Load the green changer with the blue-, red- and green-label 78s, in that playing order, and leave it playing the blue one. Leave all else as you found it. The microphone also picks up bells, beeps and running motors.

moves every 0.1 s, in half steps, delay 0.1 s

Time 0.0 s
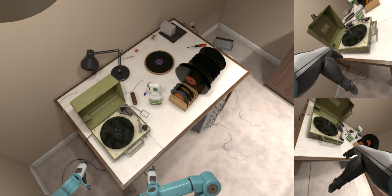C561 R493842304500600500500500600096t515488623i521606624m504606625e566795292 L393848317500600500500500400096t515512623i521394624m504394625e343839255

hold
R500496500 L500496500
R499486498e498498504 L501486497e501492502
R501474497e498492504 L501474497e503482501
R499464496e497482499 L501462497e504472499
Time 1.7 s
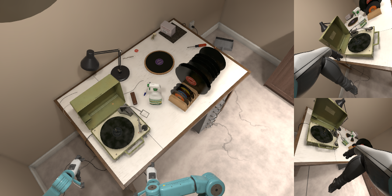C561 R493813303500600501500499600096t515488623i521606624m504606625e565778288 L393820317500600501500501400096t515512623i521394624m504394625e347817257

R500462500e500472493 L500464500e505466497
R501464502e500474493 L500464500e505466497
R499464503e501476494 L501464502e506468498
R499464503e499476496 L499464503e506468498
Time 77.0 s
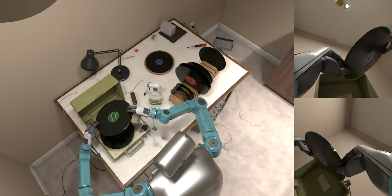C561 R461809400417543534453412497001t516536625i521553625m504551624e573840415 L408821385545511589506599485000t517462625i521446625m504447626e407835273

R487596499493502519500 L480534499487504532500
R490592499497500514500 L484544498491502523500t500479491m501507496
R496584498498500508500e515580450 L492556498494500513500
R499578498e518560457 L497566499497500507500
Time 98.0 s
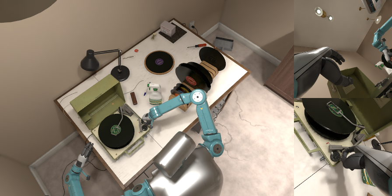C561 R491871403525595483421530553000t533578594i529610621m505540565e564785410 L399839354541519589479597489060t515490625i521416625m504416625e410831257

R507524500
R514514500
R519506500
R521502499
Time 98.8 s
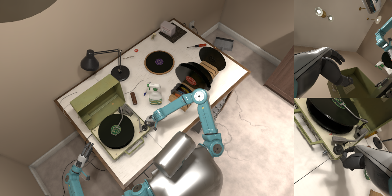C561 R498875402524596484420529553000t533578594i529615619m505540565e569787412 L399839354541519589479597489060t515490625i521416625m504416625e410831257

R518502484e517510508
R516502480i500493503
R515502479i501492503
R509502485
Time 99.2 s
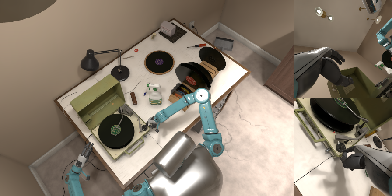C561 R501875399524596484421529554000t533578594i527617618m505540565e572788413 L399839354541519589480597489060t515490625i521416625m504416625e410831257

Ri502487505
R503502491i502485506
Ri502484506
Ri503483506
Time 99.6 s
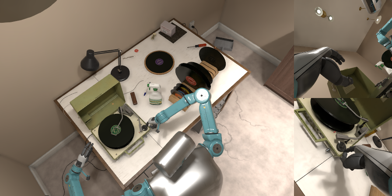C561 R501875399524596484421529554000t533578594i527618618m505540565e572788413 L399839354541519589480597489060t515490625i521416625m504416625e410831257

Ri503482506
Ri503481507
Ri503479507
Ri503479507
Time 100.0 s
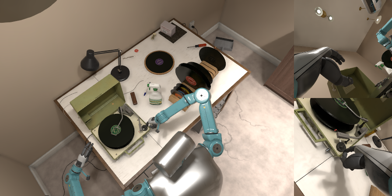C561 R501875399523596484421528555000t533578594i527617619m505540565e572788413 L399839354541519589480597489060t515490625i521416625m504416625e410831257

Ri504480506
R499500498i504479506
R490498511i504478506
R487494516i503479506
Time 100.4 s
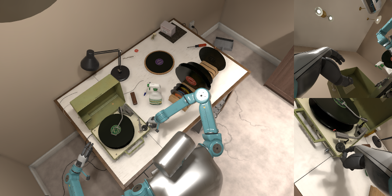C561 R500875401524596484421529555000t533578594i530610621m505540565e571788413 L399839354541519589480597489060t515490625i521416625m504416625e410831257

R485490517i501481505
R487474513i500487503
R494456509i501492502
R511436495i501495501e526466488
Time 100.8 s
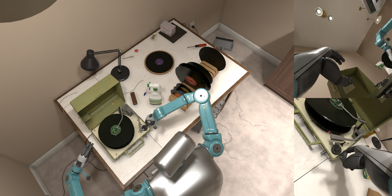C561 R498869404525596483421530553000t533578594i531594625m505540565e572787413 L399838354541519589479597489060t515490625i521416625m504416625e410831257

R527422483i498507499e540456484
R540412469500498500500i497512498e552454481
R546410465i497512497e560456478
R548410464i499509497e560460475
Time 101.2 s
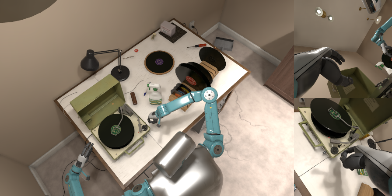C561 R504854399524596484420529553000t533578594i530602624m505540565e579780410 L399838354541519589479597489060t515490625i521416625m504416625e410831257

R548410464i500506497e559464473
R533438474
R514476488i500502499
hold
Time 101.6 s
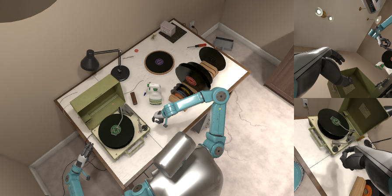C561 R512839393524596484420529553000t533578594i529609621m505540565e591773405 L399838354541519589479597489060t515490625i521416625m504416625e410831257

hold
hold
hold
hold
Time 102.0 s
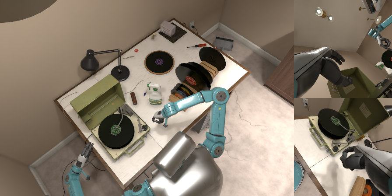C561 R512839393524596484420529553000t533578594i529610621m505540565e591773405 L399838354541519589479597489060t515490625i521416625m504416625e410831257

hold
hold
Rt500492510i498499501m500499505
Rt496469526i496498502m500502527
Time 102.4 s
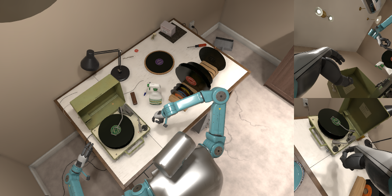C561 R512839393525596484420529553000t533578594i529610621m505540565e591773405 L399838354541519589479597489060t515490625i521416625m504416625e410831257

Rt491441531i493496503m500530554
R500498500t487427521m499554553
Rt486437506i496497501m499563534
Rt490460497
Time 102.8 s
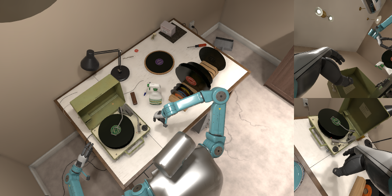C561 R512839393525596484420529553074t521507627i522606624m504584625e591773405 L399838354541519589479597489060t515490625i521416625m504416625e410831257

Rt494481496i499500500m500522500
Rm500508499
hold
hold
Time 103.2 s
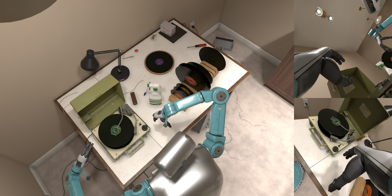C561 R512839393525596484420529553096t515488623i521606624m504606625e591773405 L399838354541519589479597489060t515490625i521416625m504416625e410831257

hold
hold
hold
hold
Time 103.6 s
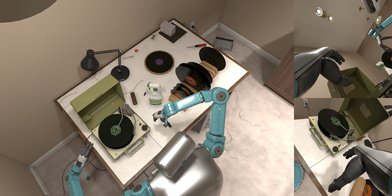C561 R512839393525596484420529553096t515488623i521606624m504606625e591773405 L399838354541519589479597489060t515490625i521416625m504416625e410831257

hold
hold
hold
hold
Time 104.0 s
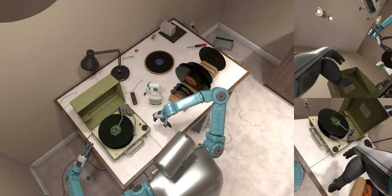C561 R512839393525596484420529553096t515488623i521606624m504606625e591773405 L399838354541519589479597489060t515490625i521416625m504416625e410831257

hold
hold
hold
hold
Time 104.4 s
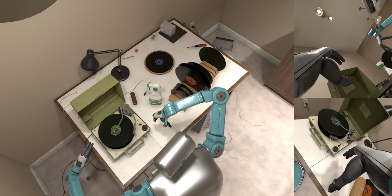C561 R512839393525596484420529553096t515488623i521606624m504606625e591773405 L399838354541519589479597489060t515490625i521416625m504416625e410831257

hold
hold
hold
hold
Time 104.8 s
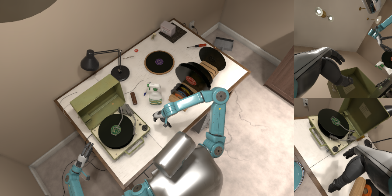C561 R512839393525596484420529553096t515488623i521606624m504606625e591773405 L399838354541519589479597489060t515490625i521416625m504416625e410831257

hold
hold
hold
hold
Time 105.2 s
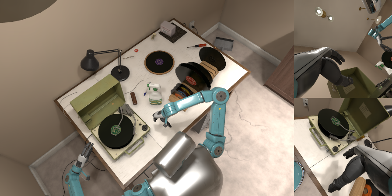C561 R512839393525596484420529553096t515488623i521606624m504606625e591773405 L399838354541519589479597489060t515490625i521416625m504416625e410831257

hold
hold
hold
hold
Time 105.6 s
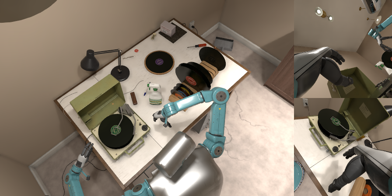C561 R512839393525596484420529553096t515488623i521606624m504606625e591773405 L399838354541519589479597489060t515490625i521416625m504416625e410831257

hold
hold
hold
hold
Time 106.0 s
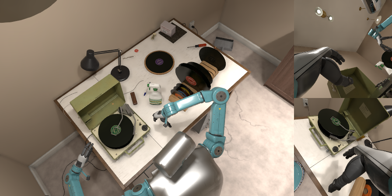C561 R512839393525596484420529553096t515488623i521606624m504606625e591773405 L399838354541519589479597489060t515490625i521416625m504416625e410831257

hold
hold
hold
hold
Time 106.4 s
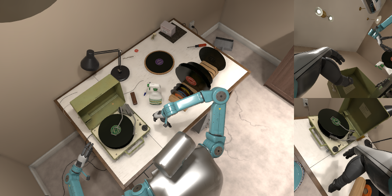C561 R512839393525596484420529553096t515488623i521606624m504606625e591773405 L399838354541519589479597489060t515490625i521416625m504416625e410831257

hold
hold
hold
hold
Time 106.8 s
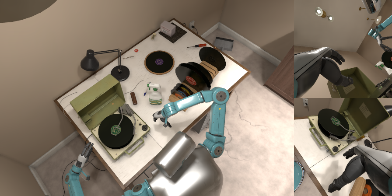C561 R512839393525596484420529553096t515488623i521606624m504606625e591773405 L399838354541519589479597489060t515490625i521416625m504416625e410831257

hold
hold
hold
hold
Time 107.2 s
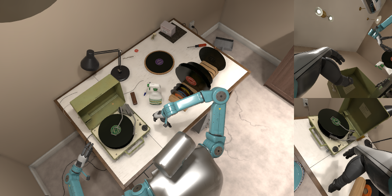C561 R512839393525596484420529553096t515488623i521606624m504606625e591773405 L399838354541519589479597489060t515490625i521416625m504416625e410831257

hold
hold
hold
hold
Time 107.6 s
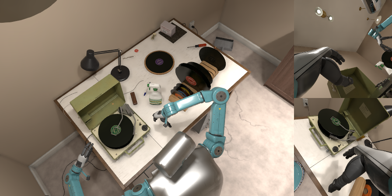C561 R512839393525596484420529553096t515488623i521606624m504606625e591773405 L399838354541519589479597489060t515490625i521416625m504416625e410831257

hold
hold
hold
hold
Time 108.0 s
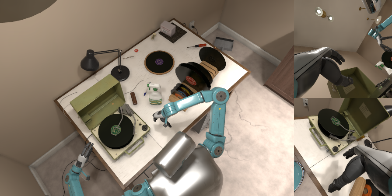C561 R512839393525596484420529553096t515488623i521606624m504606625e591773405 L399838354541519589479597489060t515490625i521416625m504416625e410831257

hold
hold
hold
hold
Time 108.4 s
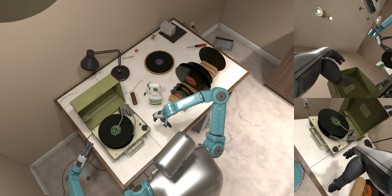C561 R512839393525596484420529553096t515488623i521606624m504606625e591773405 L399838354541519589479597489060t515490625i521416625m504416625e410831257

hold
hold
hold
hold
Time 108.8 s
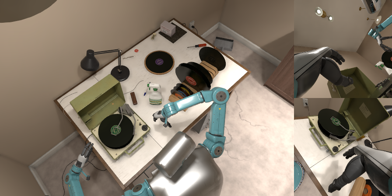C561 R512839393525596484420529553096t515488623i521606624m504606625e591773405 L399838354541519589479597489060t515490625i521416625m504416625e410831257

hold
hold
hold
hold
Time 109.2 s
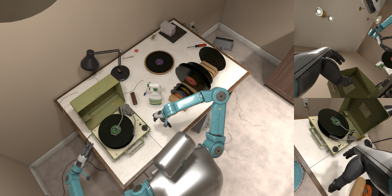C561 R512839393525596484420529553096t515488623i521606624m504606625e591773405 L399838354541519589479597489060t515490625i521416625m504416625e410831257

hold
hold
hold
hold
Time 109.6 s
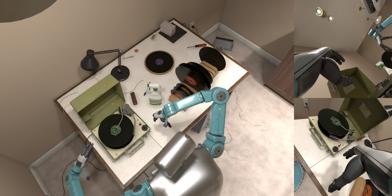C561 R512839393525596484420529553096t515488623i521606624m504606625e591773405 L399838354541519589479597489060t515490625i521416625m504416625e410831257

hold
hold
hold
hold
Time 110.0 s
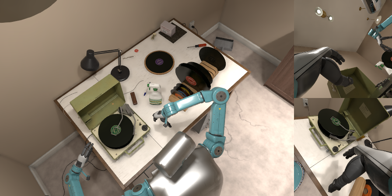C561 R512839393525596484420529553096t515488623i521606624m504606625e591773405 L399838354541519589479597489060t515490625i521416625m504416625e410831257

hold
hold
hold
hold
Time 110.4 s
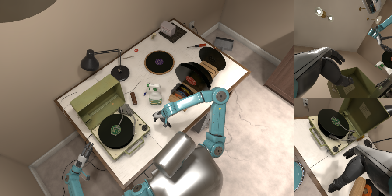C561 R512839393525596484420529553096t515488623i521606624m504606625e591773405 L399838354541519589479597489060t515490625i521416625m504416625e410831257

hold
hold
hold
hold
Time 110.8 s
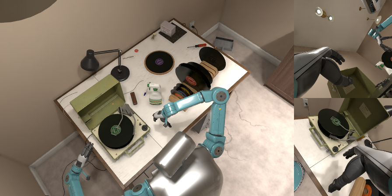C561 R512839393525596484420529553096t515488623i521606624m504606625e591773405 L399838354541519589479597489060t515490625i521416625m504416625e410831257

hold
hold
hold
hold
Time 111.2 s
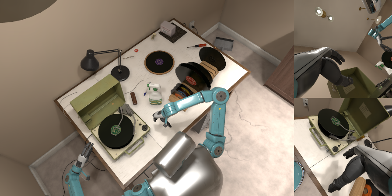C561 R512839393525596484420529553096t515488623i521606624m504606625e591773405 L399838354541519589479597489060t515490625i521416625m504416625e410831257

hold
hold
hold
hold
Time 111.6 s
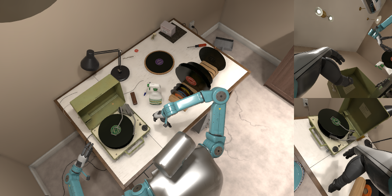C561 R512839393525596484420529553096t515488623i521606624m504606625e591773405 L399838354541519589479597489060t515490625i521416625m504416625e410831257

hold
hold
hold
hold
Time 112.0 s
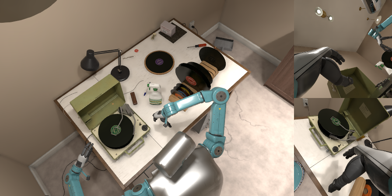C561 R512839393525596484420529553096t515488623i521606624m504606625e591773405 L399838354541519589479597489060t515490625i521416625m504416625e410831257

hold
hold
hold
hold
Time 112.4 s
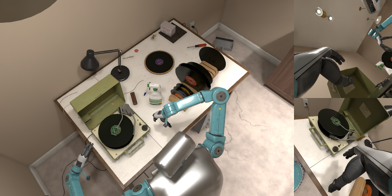C561 R512839393525596484420529553096t515488623i521606624m504606625e591773405 L399838354541519589479597489060t515490625i521416625m504416625e410831257

hold
hold
hold
hold
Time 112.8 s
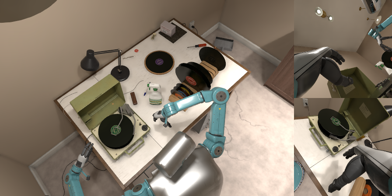C561 R512839393525596484420529553096t515488623i521606624m504606625e591773405 L399838354541519589479597489060t515490625i521416625m504416625e410831257

hold
hold
hold
hold
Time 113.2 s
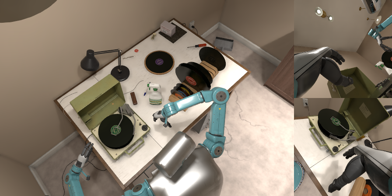C561 R512839393525596484420529553096t515488623i521606624m504606625e591773405 L399838354541519589479597489060t515490625i521416625m504416625e410831257

hold
hold
hold
hold
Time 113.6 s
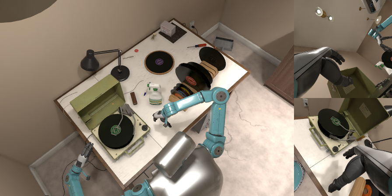C561 R512839393525596484420529553096t515488623i521606624m504606625e591773405 L399838354541519589479597489060t515490625i521416625m504416625e410831257

hold
hold
hold
hold
